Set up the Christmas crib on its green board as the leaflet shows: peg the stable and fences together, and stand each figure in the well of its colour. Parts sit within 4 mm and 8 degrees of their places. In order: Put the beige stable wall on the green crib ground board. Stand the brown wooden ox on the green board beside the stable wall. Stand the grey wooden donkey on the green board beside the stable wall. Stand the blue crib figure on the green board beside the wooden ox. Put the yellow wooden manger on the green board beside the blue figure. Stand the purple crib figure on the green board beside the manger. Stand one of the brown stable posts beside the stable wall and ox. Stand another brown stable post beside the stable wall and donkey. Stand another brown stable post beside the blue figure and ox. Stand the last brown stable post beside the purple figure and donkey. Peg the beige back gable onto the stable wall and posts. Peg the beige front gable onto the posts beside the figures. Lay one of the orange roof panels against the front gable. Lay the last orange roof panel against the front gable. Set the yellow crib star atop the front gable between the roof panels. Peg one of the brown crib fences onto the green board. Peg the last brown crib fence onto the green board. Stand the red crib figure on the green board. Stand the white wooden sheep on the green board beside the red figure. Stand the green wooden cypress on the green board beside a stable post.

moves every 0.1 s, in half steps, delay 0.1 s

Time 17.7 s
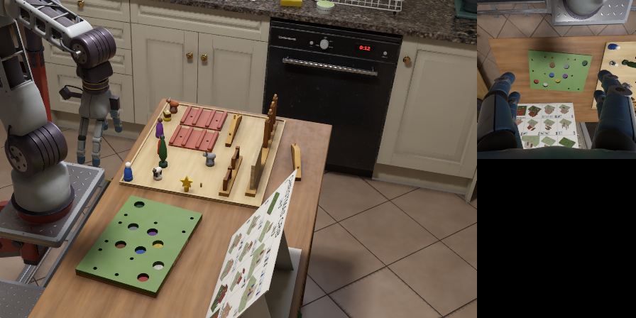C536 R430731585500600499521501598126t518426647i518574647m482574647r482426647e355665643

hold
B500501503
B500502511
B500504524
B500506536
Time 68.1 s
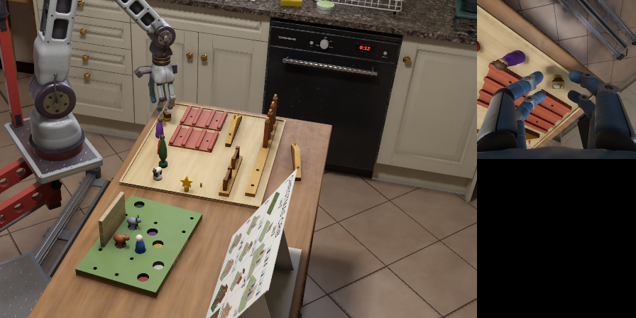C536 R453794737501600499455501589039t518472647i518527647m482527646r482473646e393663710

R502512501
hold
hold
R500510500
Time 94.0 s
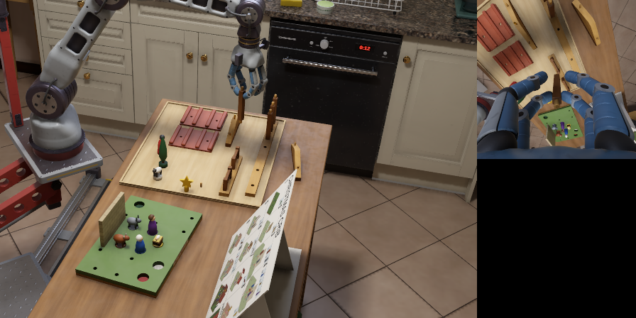C536 R515743673501600500571499429026t518479647i518521646m482513645r482487645e420673690

R407486387500576500500
R407492387500580500500
R407496387499582502500
R407498387499582502500
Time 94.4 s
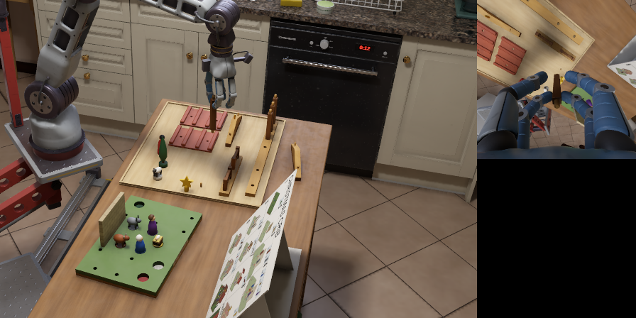C536 R496740651501600500524499403026t518479647i518521646m482513645r482487645e407668685

R405500386499584502500
R404500388499586502500
R407500387499586502500
R407500387499584502500
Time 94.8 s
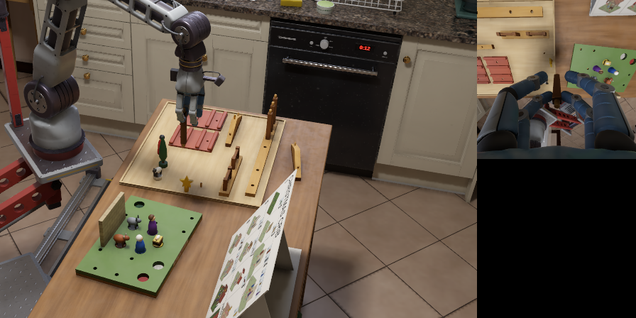C536 R477740628501600500466500406026t518479647i518521646m482513645r482487645e398666681

R407500387499584502500
R407502387499582502500
R407502387499580502500
R407506387497578501500
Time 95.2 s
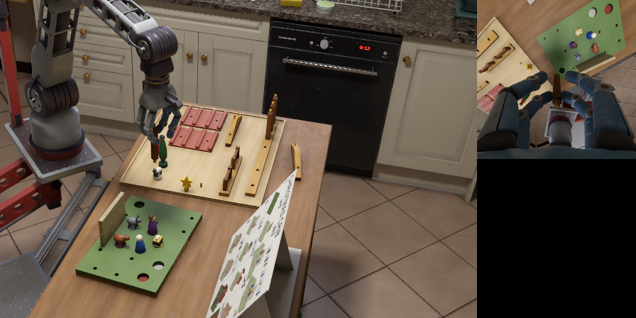C536 R457740606501600500420500440026t518479647i518521646m482513645r482487645e394666674

R407514387499574502500
R409522388499570502500
R410532389499564502500
R413546393497558501500
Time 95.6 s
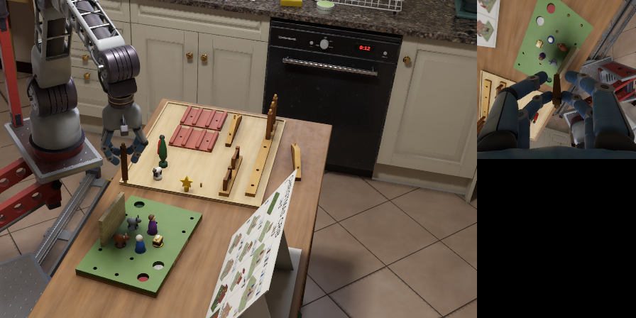C536 R438744583500600500401500488026t518479647i518521646m482513645r482487645e392669663

R417564398499550502500
R427584411499542502500
R440604429499534502500
R467618459497524501500
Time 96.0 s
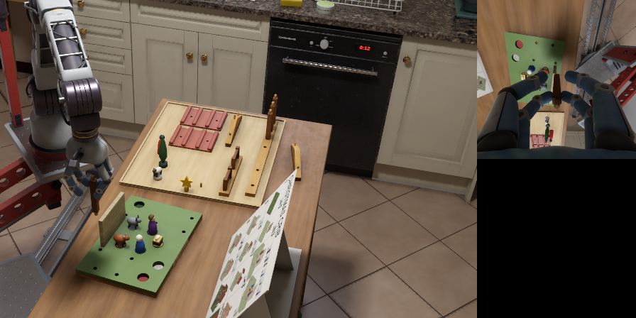C536 R422757564500600500402500522026t518479647i518521646m482513645r482487645e390675649

R493616489497516501500
R521584520
R535546538500502500500
R535518535
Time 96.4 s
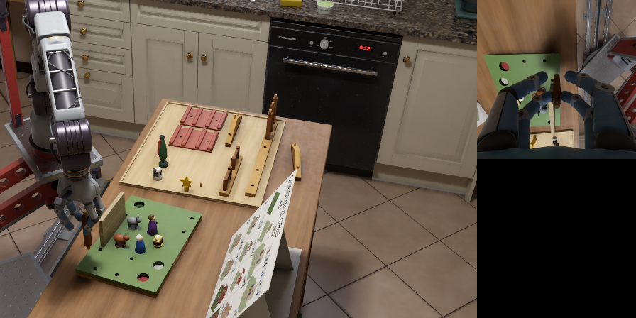C536 R422777563500600499405500531026t518479647i518521646m482513645r482487645e392678646

R521510522
R509504508
hold
R502500501
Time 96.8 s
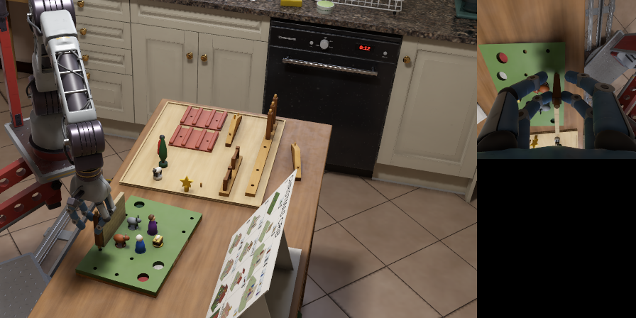C536 R425779567500600499405500531026t518479647i518521646m482513645r482487645e394677647

hold
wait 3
R500502500
R500506500
R500510500
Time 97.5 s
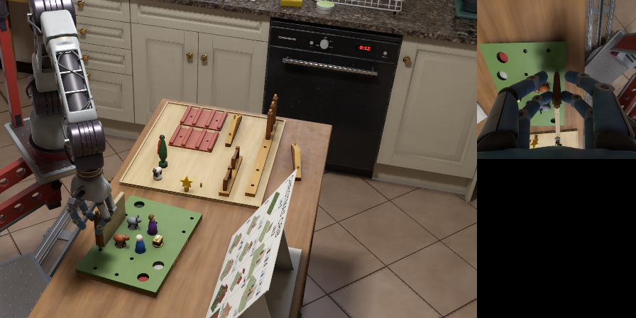C536 R426780567500600499405500531026t518479647i518521646m482513645r482487645e394678647

R500510500
R500512500
R500512500
R500512500
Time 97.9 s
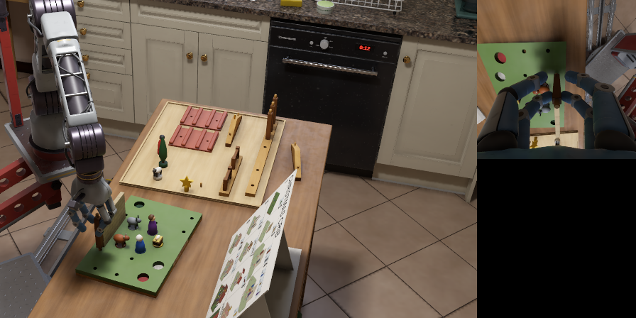C536 R426782567500600499405500531026t518479647i518521646m482513645r482487645e394678646

R500512500
R500510500
hold
hold
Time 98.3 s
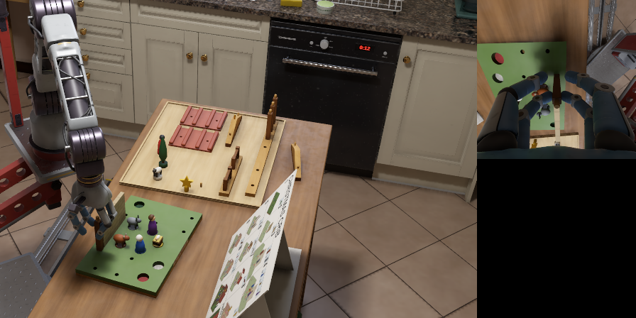C536 R426784567500600499405500531026t518479647i518521646m482513645r482487645e394679645

hold
Rm500494498r500506498
R500498500m500499500r500501500
Rt500499500m500501500r500499500
Ri500501500
Rt500498500i500502500m500501500r500499500
R500498500t500498500i500503500m500501500r500499500
R500490500i500502500m500502500r500498500
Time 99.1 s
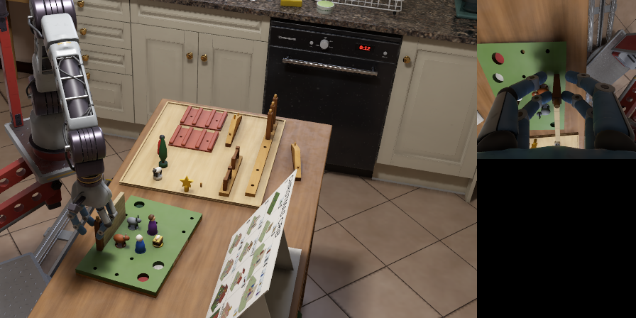C536 R426783567500600499405500531028t518478647i518522646m482515645r482485645e394678646

R502478501i500500499m500501500r500499500
R512458514500494500500i500499500m500504500r500496500
R527442533500486500500t500501500m500505501r500495501
R551446566500472500500m500505501r500494501
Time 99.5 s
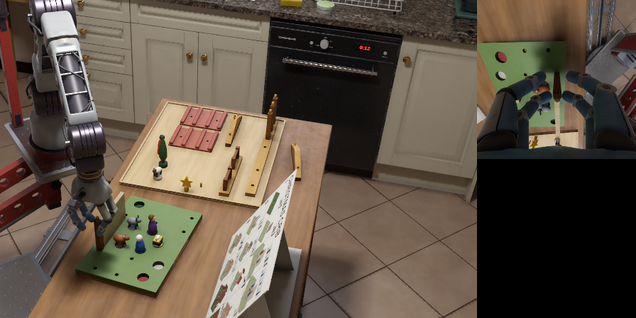C536 R427778569500600499404500529030t518477647i518523646m482518645r482483645e394676650

R571464595500460500500
R588482614500448500500m500502501
R589492615501442498500
R589500615501434498500
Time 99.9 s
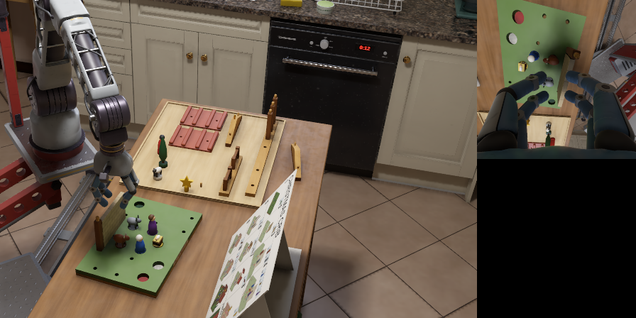C536 R442771587500600499400500499029t518478647i518522646m482522646r482478646e397670663

R589500615501428498500
R591500616500424500500r500499500
R589500615500420500500
R589500615503416499500
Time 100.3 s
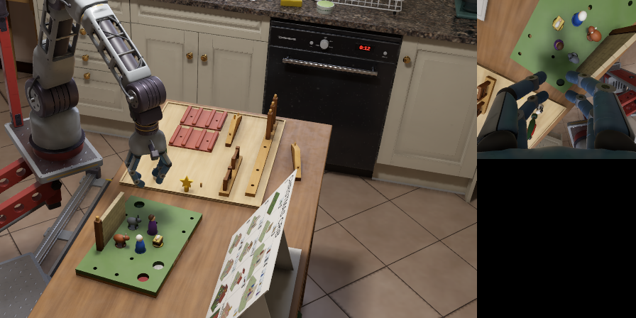C536 R460771610500600498413499451029t518478647i518522646m482522647r482478646e401668673

R589500615503414499500
R591500616501412498500
R591500616501410498500
R591500616501408498500
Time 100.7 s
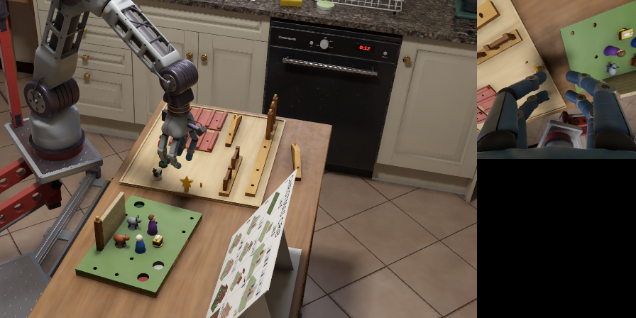C536 R479771634500600499456499410029t518478647i518522646m482522647r482477646e407668680

R591500616502410501500
R589500615500410500500
R590502613501412498500
R589502615503414499500
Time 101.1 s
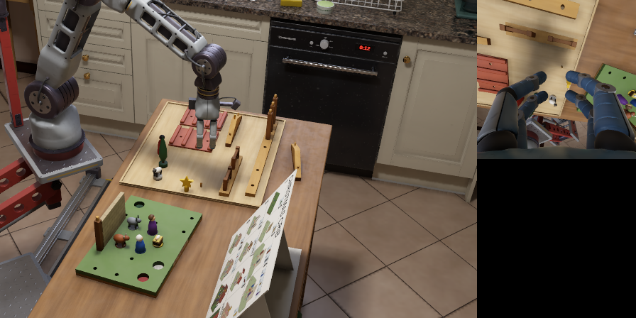C536 R497771657500600498518498402029t518478647i518522646m482522647r482477646e416671687

R591502616503416499500
R589500615501420498500
R589500615501424498500
R589500615500430500500
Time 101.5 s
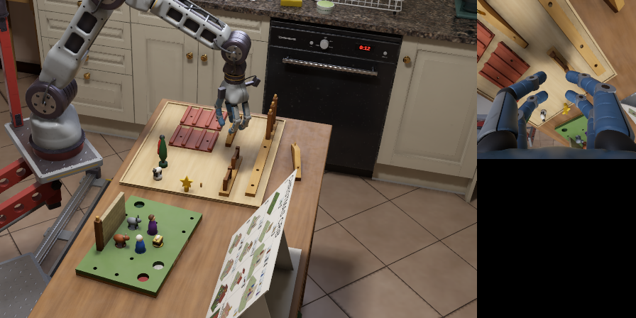C536 R516771680501600499569499428029t518478647i518522646m482522647r482477646e429677694

R591502616502436501500
R590502613503444499500
R585504607501450498500
R568506588501464498500
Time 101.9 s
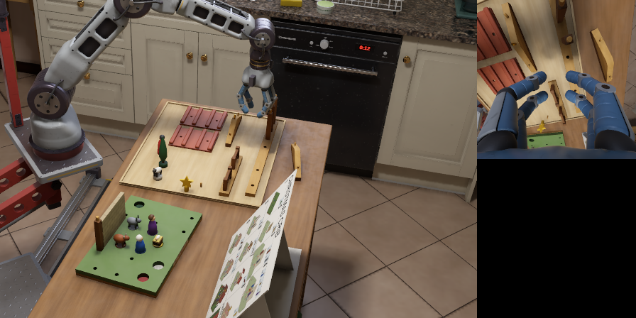C536 R534771703500600500593500463029t518478647i518522646m482522647r482477646e443688703

R551512566501476498500
R529514537501488498500
R515514518500494500500
R505508503500498500500
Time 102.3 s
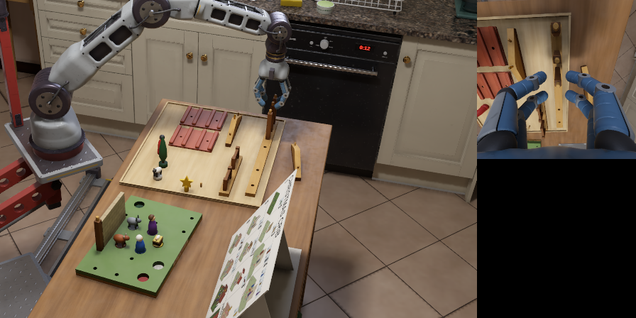C536 R543773715501600499598499479029t518478647i518522646m482522647r482477646e450695708

R502504501
hold
hold
hold
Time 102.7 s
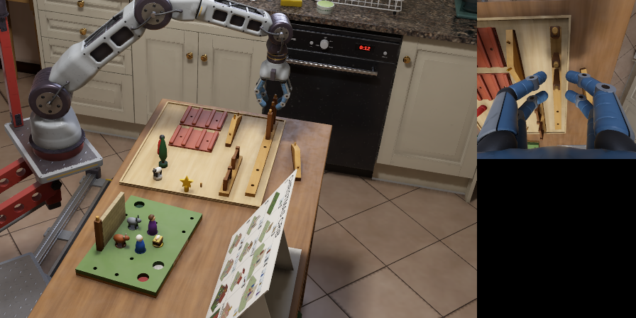C536 R543774716501600499598499479029t518478647i518522646m482522647r482477646e450695708

R500512500t500501500m500498500r500501500
R500528500t500505499i500494499m500493498r500506499
R500542500t500501500i500499500m500499500r500501500
R501544498r500501500
R499536497
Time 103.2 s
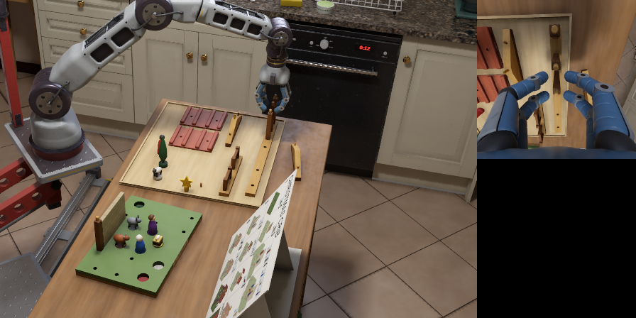C536 R543780716501600499598499479023t518480646i518520646m482519646r482480646e451697708

R500522500
R500510500
hold
hold
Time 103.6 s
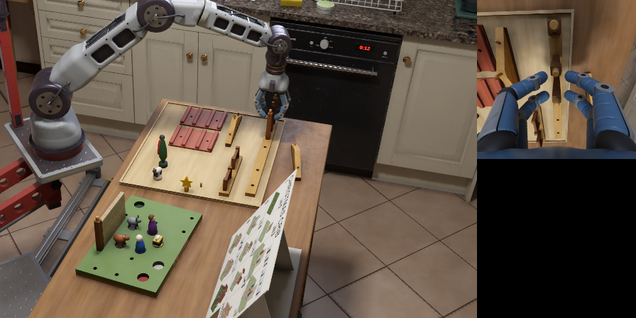C536 R543784715501600499598499479026t518479647i518521646m482521647r482479646e452698708

hold
Rm500493500r500506501
Rm500488496r500511497
Rm500488496r500511496
Rm500488496r500512496
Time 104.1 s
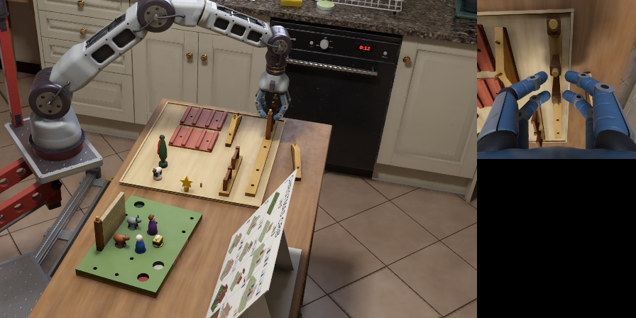C536 R543784715501600499598499479026t518479647i518521646m482514645r482485646e452698708

Rm500489495r500512495
Rm500488495
hold
hold
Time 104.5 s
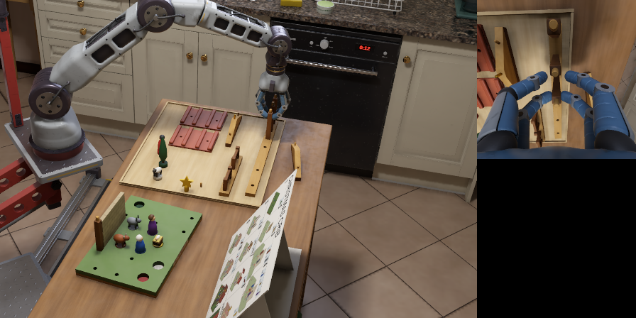C536 R543784715501600499598499479026t518479647i518521646m482513645r482486645e452698708

Rm500489495
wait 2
R500492500
R498478499
R493448496
R485426486
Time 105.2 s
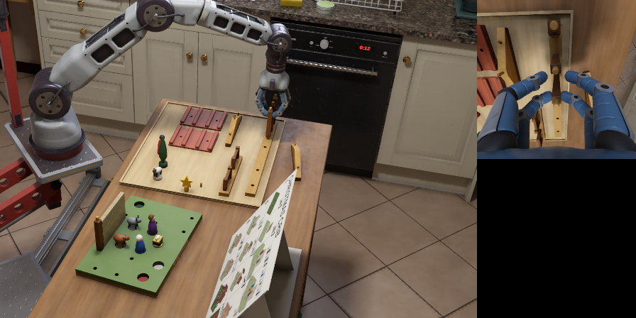C536 R543780715501600499598499479026t518479647i518521646m482513645r482486645e451696708

R460420457500502500500
R431434428
R409456407500502500500
R401478400500502500500
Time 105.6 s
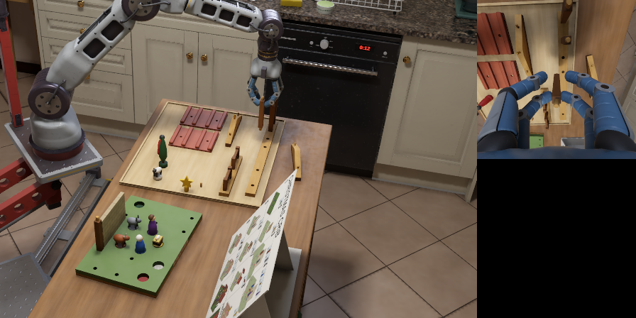C536 R531766703501600500598499478026t518479647i518521646m482513645r482487645e438684702

R399492397
R400496395499504502500
R402498396
R399498397499504502500
